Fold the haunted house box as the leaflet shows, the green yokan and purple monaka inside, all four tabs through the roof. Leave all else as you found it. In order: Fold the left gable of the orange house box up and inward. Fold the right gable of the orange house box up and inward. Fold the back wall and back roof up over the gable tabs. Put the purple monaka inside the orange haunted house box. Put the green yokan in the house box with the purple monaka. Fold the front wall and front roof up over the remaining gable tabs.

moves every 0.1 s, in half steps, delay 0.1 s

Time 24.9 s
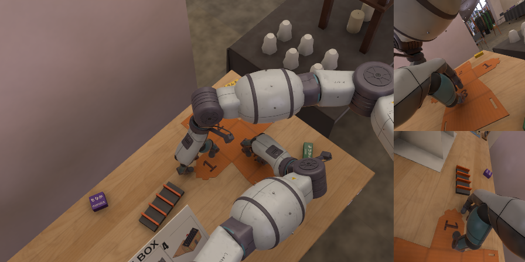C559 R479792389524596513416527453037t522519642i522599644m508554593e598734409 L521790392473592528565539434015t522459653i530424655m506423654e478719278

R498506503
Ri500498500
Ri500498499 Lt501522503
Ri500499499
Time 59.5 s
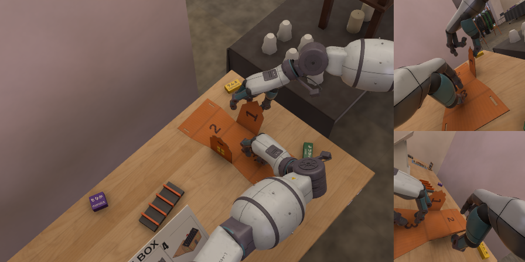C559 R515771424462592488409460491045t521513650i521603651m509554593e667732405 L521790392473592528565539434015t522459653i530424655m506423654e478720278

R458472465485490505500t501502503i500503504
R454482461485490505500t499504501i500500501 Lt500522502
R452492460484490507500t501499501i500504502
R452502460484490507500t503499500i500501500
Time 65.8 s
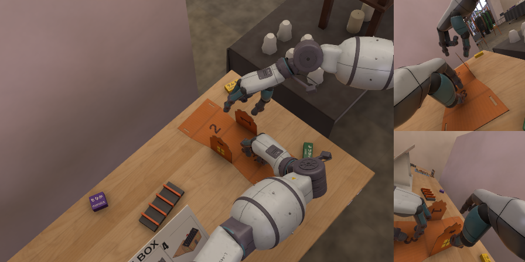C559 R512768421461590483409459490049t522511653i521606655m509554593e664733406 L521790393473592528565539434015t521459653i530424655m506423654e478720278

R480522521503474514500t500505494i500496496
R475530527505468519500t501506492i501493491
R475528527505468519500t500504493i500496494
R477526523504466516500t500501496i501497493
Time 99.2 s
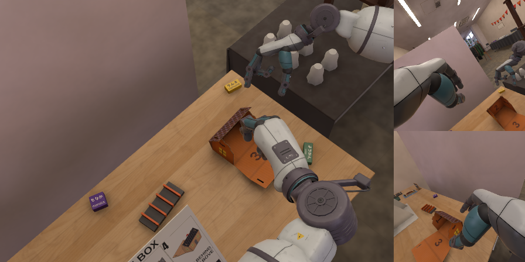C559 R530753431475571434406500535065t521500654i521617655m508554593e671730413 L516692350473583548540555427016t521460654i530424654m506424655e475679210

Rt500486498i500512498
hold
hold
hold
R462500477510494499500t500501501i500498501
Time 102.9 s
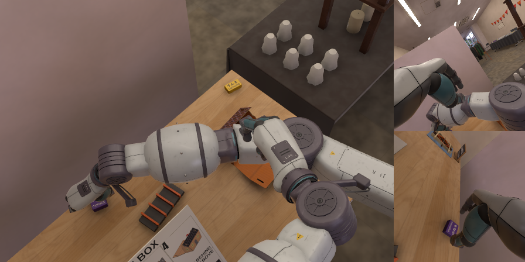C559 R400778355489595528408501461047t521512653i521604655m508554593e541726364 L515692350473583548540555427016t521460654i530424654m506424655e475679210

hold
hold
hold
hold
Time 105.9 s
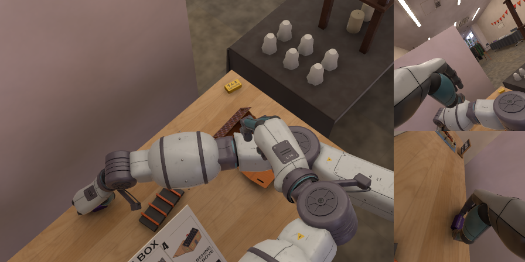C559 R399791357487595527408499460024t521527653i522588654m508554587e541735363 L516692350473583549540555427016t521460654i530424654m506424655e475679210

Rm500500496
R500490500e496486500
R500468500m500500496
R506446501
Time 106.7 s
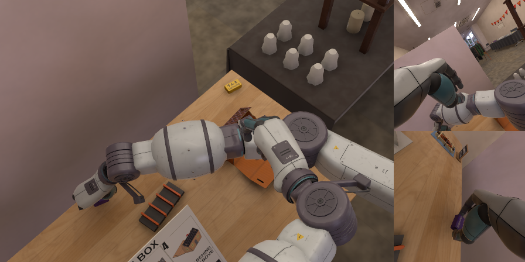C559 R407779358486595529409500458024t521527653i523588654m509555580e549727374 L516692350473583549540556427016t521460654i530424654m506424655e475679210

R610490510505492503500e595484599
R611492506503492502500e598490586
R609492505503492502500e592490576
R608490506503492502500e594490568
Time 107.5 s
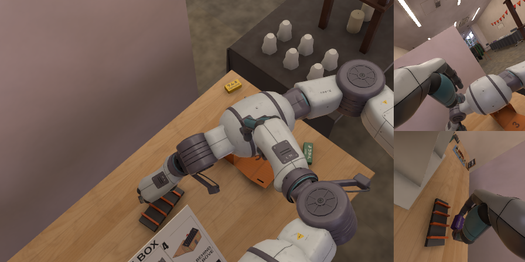C559 R452775361476590535415498448025t521527653i523588654m508556578e588723405 L516692350473583549540556427016t521460654i530424654m506424655e475679210

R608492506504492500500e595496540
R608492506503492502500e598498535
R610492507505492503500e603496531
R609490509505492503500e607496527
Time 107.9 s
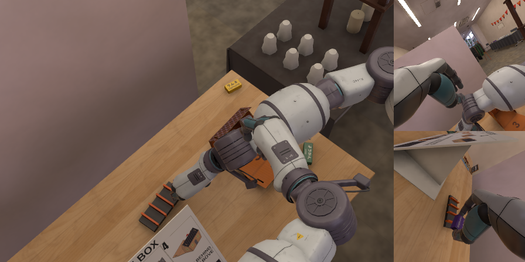C559 R473773363471588537418498443025t521527653i523588654m508556578e609722413 L516692350473583549540556427016t521460654i530424654m506424655e475679210

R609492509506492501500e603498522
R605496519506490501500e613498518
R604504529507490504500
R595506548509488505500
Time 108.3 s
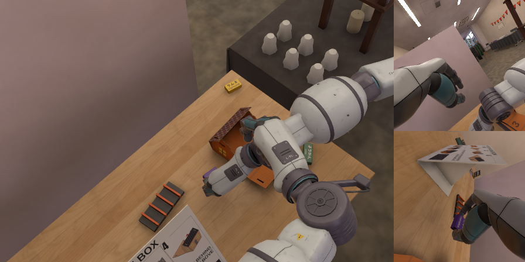C559 R495771367466585540422498437025t521527653i523588654m508556578e632722417 L516692350473583549540556427016t521460654i530424654m506424655e475678210

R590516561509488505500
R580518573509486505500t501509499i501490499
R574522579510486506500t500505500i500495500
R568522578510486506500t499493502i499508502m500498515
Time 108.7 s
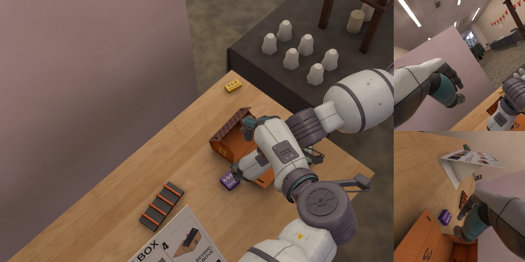C559 R511775381458581542428499430007t523538651i524575653m509556578e657725416 L516692350473583549540556427016t521460654i530424654m506424655e475679210

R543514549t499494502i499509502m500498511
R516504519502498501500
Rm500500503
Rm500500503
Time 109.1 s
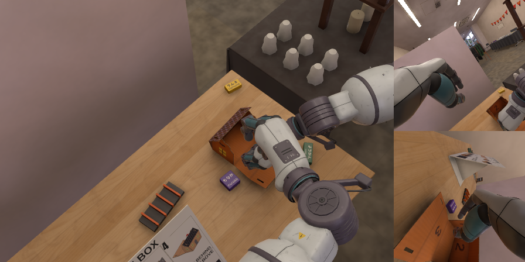C559 R517776387455579543431500428016t521532653i523584655m509554590e666726415 L516692350473583549540556427016t521460654i530424654m506424655e475679210

hold
Rm500501502
R498500499498504499500t500498500i499502500
R492500493496516500500t500495500i499505500
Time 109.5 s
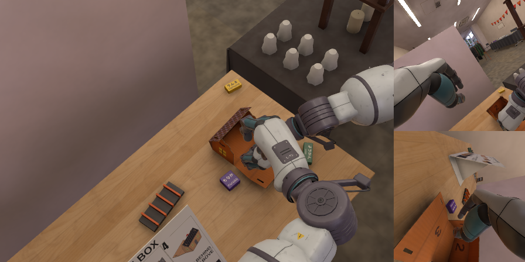C559 R517776387456579543429499429018t521531653i523585655m509555593e666726415 L516692350473583548540555427016t521460654i530424654m506424655e475679210

R486500489490530501500t500491500i499508500
R484500488488536500500t500489500i499510500
R485500486488536500500t500489500i499511500
R485500486488536500500t500489500i499511500
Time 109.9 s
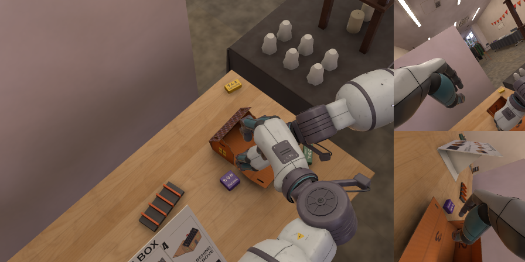C559 R514777385466582545416495446034t521521653i522595655m509555593e660727416 L516692350473583548540555427016t521460654i530424654m506424655e475678210

R482498487487536502500t500491500i500509500
R482500487489536503500
R482500487490536501500e455504506
R484498488488536500500e453502505
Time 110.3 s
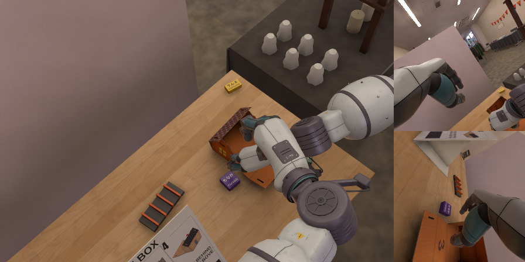C559 R511777382477586545405490470047t521512653i522604655m509555593e651729417 L516692350473583548540555427016t521460654i530424654m506424655e475678210

R484498488488536500500e447500503
R486500489488536500500
R484500488490536501500
R484498488488536500500
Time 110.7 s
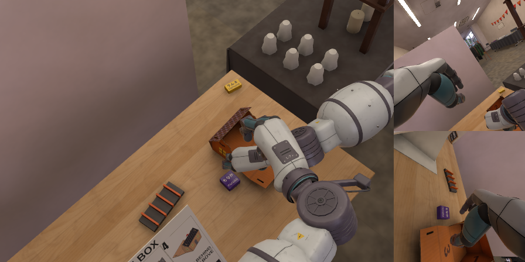C559 R509776380487590541401488496047t521512653i522604655m509555593e641730417 L516692350473583548540555427016t521460654i530424654m506424655e475679210

R484500488489536498500
R483500490489536498500
R483500490488536500500
R483500490488536500500e445500495
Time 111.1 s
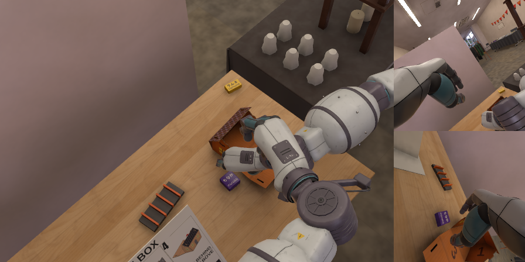C559 R506776377497594535403489523047t521512653i522604655m509555593e629731417 L516692350473583548540555427016t521460654i530424654m506424655e475679210

R486500489489536498500e441498493
R485498491491536499500e444500492
R485500491490536501500e448506490
R483500490488534500500e448504490
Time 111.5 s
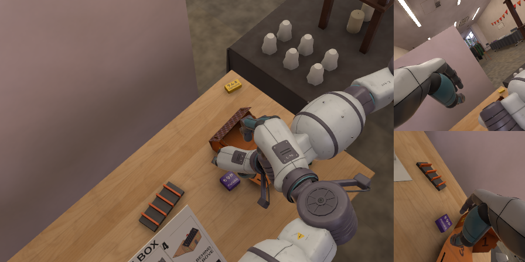C559 R502776375505597525414492551047t521512653i522604655m509555593e619731415 L516692350473583548540555427016t521460654i530424654m506424655e475678210

R485502491488534500500e449504488
R486500489489536498500e449506488
R485498491488536500500e452504487
R486500489488534500500
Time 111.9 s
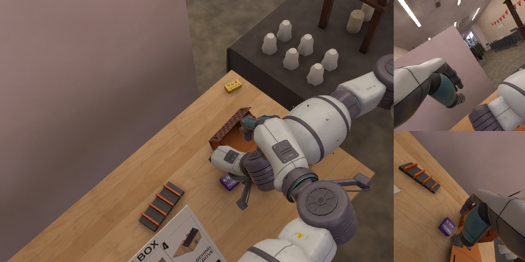C559 R500777372510599514430497571047t521512653i522604655m509555593e609733413 L516692350473583548540555427016t521460654i530424654m506424655e475678210

R488500493491530499500
R493498496496518500500
R498500499
hold
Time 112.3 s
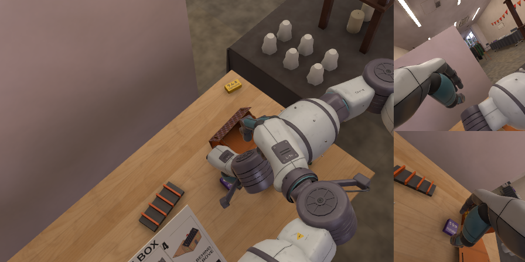C559 R498777371511599509438500578047t521512653i522604655m509555593e604734411 L516692350473583548540555427016t521460654i530424654m506424655e475679210

hold
hold
R499520502
R499540502
R499550502
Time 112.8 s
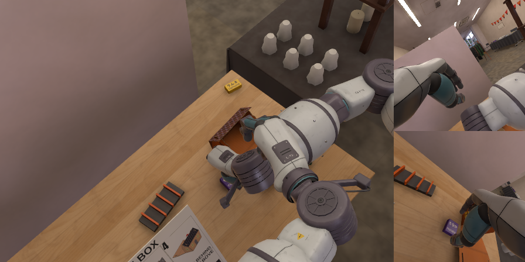C559 R498780372512599509438500578047t521512653i522604655m509555593e604736411 L516692350473583549540555427016t521460654i530424654m506424655e475679210

R499546502e503512499
R499538502500498500500e503508499
R500530500
R500528500
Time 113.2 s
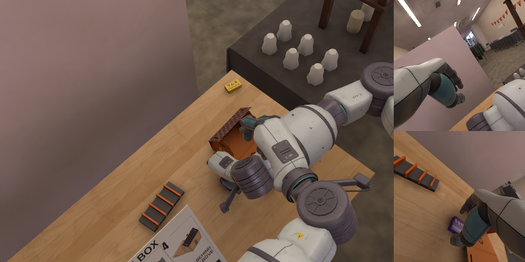C559 R498788372512599509437500578047t521512653i522604655m509555593e605738411 L516692350473583548540555427016t521460654i530424654m506424655e475679210

R500524500500500500500
R500516500
hold
hold
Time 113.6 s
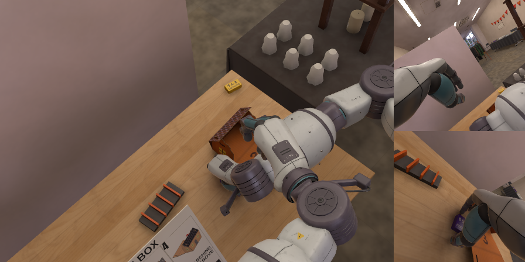C559 R498791372512599510437500578047t521512653i521604655m509555593e605740411 L516692350473583548540555427016t521460654i530424654m506424655e475679210

Rt500506500i500497500
Rt500510500i500494500
Rt500512500i500490500
Rt500511500i500489500
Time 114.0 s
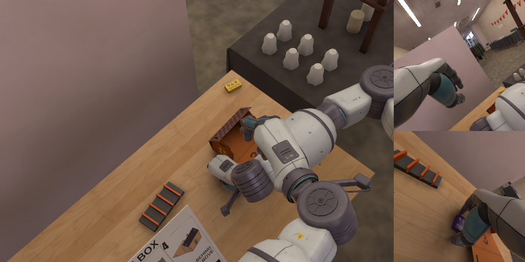C559 R498792372511599510437500578039t521519653i521602655m509555593e605740411 L516692350473583548540555427016t521460654i530424654m506424655e475679210

Rt500510500i501489500
Rt500508500i501488500
Rt500502500i501488500
Rt500499499i500497499
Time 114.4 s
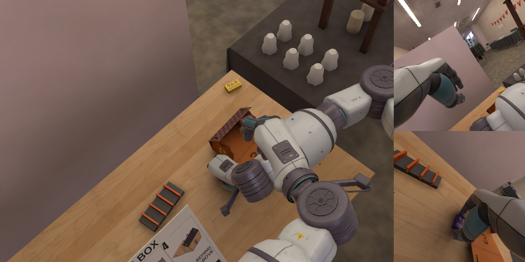C559 R498791372511599510437499578024t521529654i521593655m509555593e605740411 L516692350473583549540555427016t521460654i530424654m506424655e475679210

Rt501505498i501494498m500500498
Rt501512498i501490498m500499496
Rt502515498i502486498
Rt501513498m500500496
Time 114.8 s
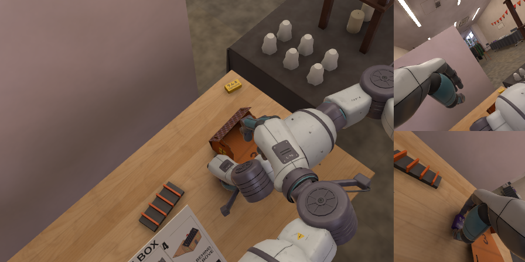C559 R498791372511599510437499578022t521530653i522591655m509554590e605740411 L516692350473583548540555427016t521460654i530424654m506424655e475679210

Rt501513497i502485497m500500496
Rm500500496
Rm500500496
Rm500500496
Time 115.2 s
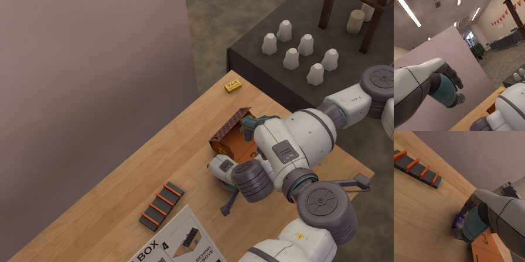C559 R498791372511599510437500578022t521530653i522591655m509554585e605740411 L516692350473583549540555427016t521460654i530424654m506424655e475679210

hold
R502490497500498500500m500500496
R504470493501492498500
R508450491503482499500
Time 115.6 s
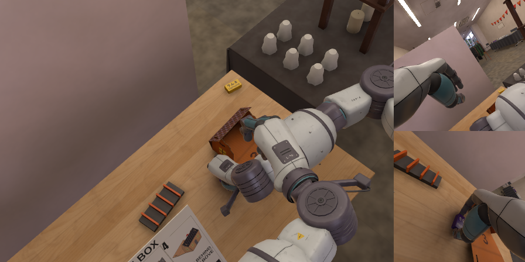C559 R498790371511599510436499577022t521530653i522590654m509554581e605739411 L516692350473583548540555427016t521460654i530424654m506424655e475679210

R513446489505474499500m500502499
R520458493507470500500e533472511
R522472499509468501500e543472514
R524482503509464501500e551484512
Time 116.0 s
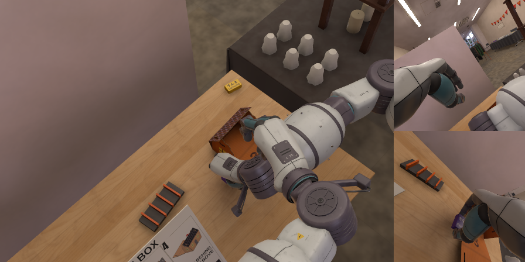C559 R502780370509598518421496562023t521530653i522590654m509556579e611733413 L516692350473583549540556427016t521460654i530424654m506424655e475678210

R526490504510464499500e555490514
R525490505509464501500
R525494505509464501500
R525492505509464501500
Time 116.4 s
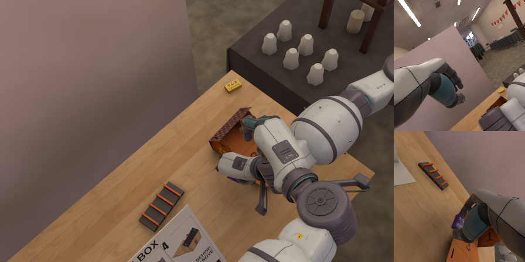C559 R506778372503596527408492539023t521530653i522590654m509556579e622732416 L516692350473583549540556427016t521460654i530424654m506424655e475679210

R525494505507464500500
R524496507507464500500
R523496509509464501500e567490505
R522496511509464501500e562488502
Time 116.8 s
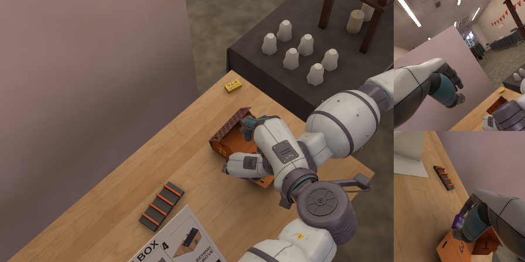C559 R510777373497594533402491516023t521530653i522590654m509556579e635731417 L516692350473583549540556427016t521460654i530424654m506424655e475679210

R521496512509464501500e564490501
R521498515507464500500e566496500
R520498517507464500500e562492498
R519500518509466501500
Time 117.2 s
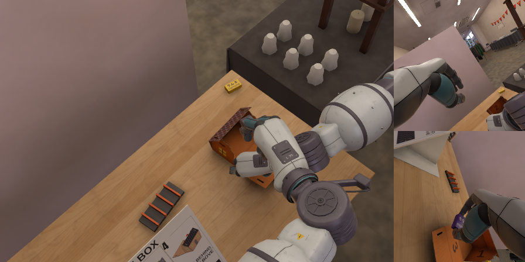C559 R514776376488592538401491490023t521530653i522590654m509556579e647729417 L516692350473583549540556427016t521460654i530424654m506424655e475679210

R517500522509466501500
R515500525507464500500
R516504528507464500500
R516504528509464501500
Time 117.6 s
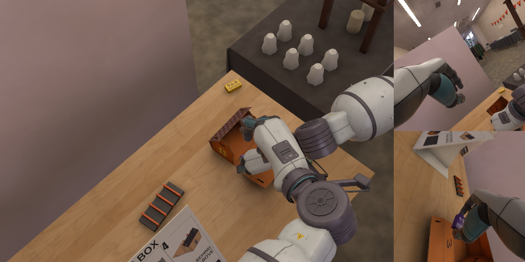C559 R517776380478589540407493465023t521530653i522590654m509556579e658728416 L516692350473583549540556427016t521460654i530424654m506424655e475679210

R514506532509464501500
R511506532507464500500
R511506532507464500500
R511504532509464501500
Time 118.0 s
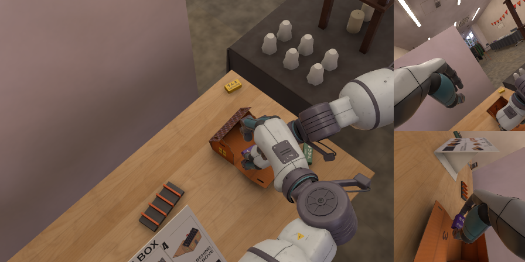C559 R520778387466586538421496439023t521530653i522590654m509556579e666727415 L516692350473583549540556427016t521460654i530424654m506424655e475679210

R511504532510466499500
R509504524507472500500e511492497
hold
hold
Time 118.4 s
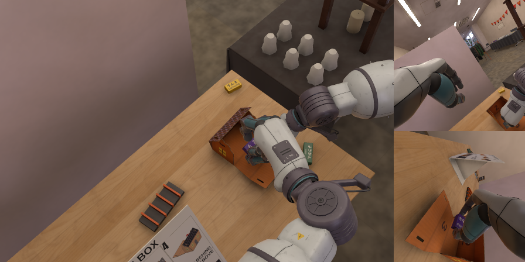C559 R521778392459584536433499425023t521530653i522590654m509556579e669726414 L516692350473583548540555427016t521460654i530424654m506424655e475679210

hold
R500500500
hold
hold
R486516515502500501500
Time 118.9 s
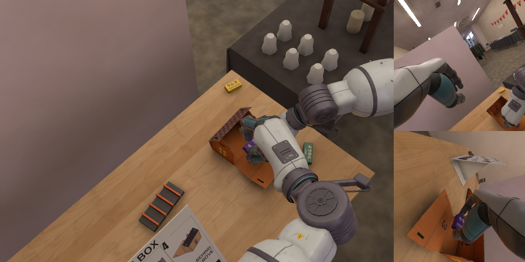C559 R521778392460584536433500426023t521530653i522590654m509556579e669726414 L516692350473583548540555427016t521460654i530424654m506424655e475679210

R470532531
R461542537
R462540536502500501500
R470532531
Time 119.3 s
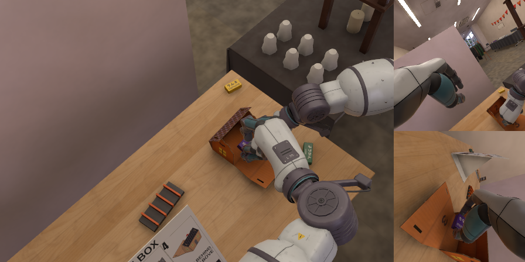C559 R515786398459584536433500425023t521530653i522590654m509556579e663729415 L516692350473583548540555427016t521460654i530424654m506424655e475679210

R474524524
R483520518
R489518510
R495512504
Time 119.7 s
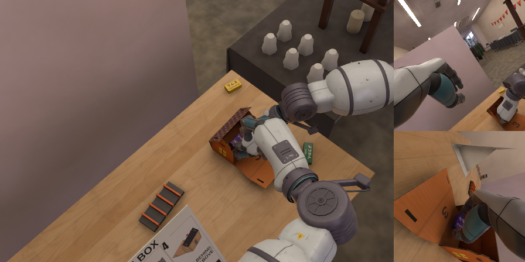C559 R510790402459584537433500425023t521530653i522590654m509556579e659731416 L516692350473583548540555427016t521460654i530424654m506424655e475679210

hold
hold
Rt501510498i501489498
Rt500504500i500496500
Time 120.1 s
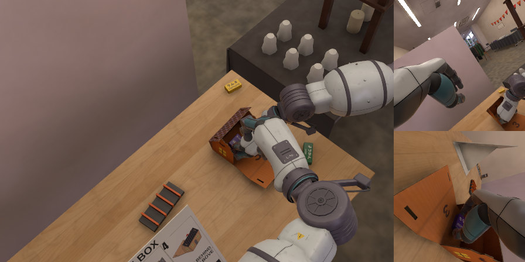C559 R510790402459583537433500425023t521529653i522590654m509556579e659731416 L516692350473583549540555427016t521460654i530424654m506424655e475679210

Rt500499500i500501500
hold
Ri500501500
Rt501499500
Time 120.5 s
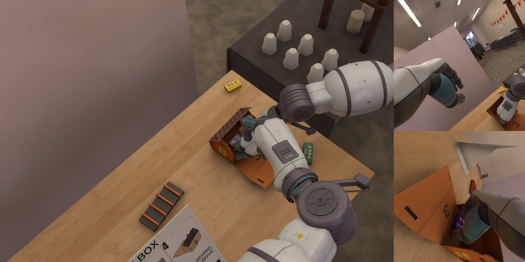C559 R510791402459583537433500425026t521528653i522592655m509556579e659731416 L516692350473583548540555427016t521460654i530424654m506424655e475679210

Rt500497500i500503500
Rt500496500i500504500
Ri500503500m500500501
Rt501496500i500501500m500499506
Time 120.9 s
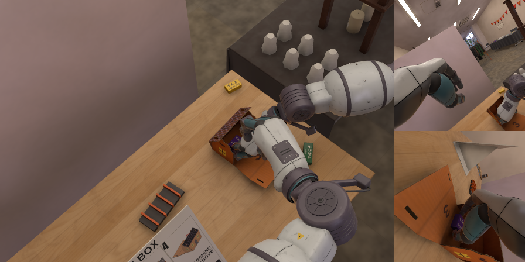C559 R510791402459583537433500425031t521525653i522596655m509556579e659731416 L516692350473583548540555427016t521460654i530424654m506424655e475679210

Ri500499500m500498509
Rm500498509
Rt500499500m500500507
Rm500500505
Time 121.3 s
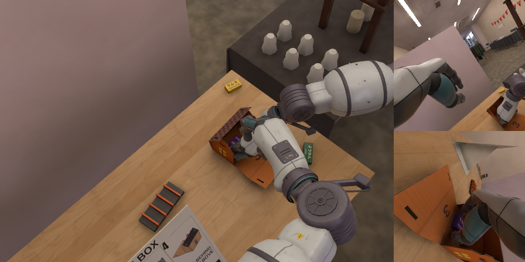C559 R510791402459583537433500425032t522522653i522595655m509554589e659731416 L516692350473583548540555427016t521460654i530424654m506424655e475679210

hold
R503498499
R508484495
R512468488
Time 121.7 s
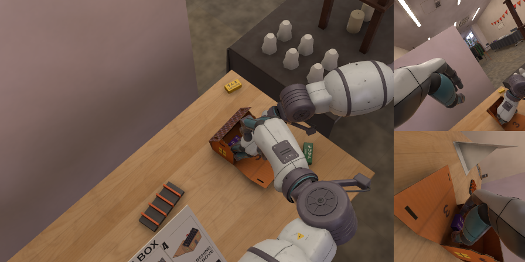C559 R511790402459583537433500425033t522522653i522595655m509554592e660730416 L516692350473583548540555427016t521460654i530424654m506424655e475679210

R515454486e515482498
R519448484e518478497
R524436479
R532428475498498499500
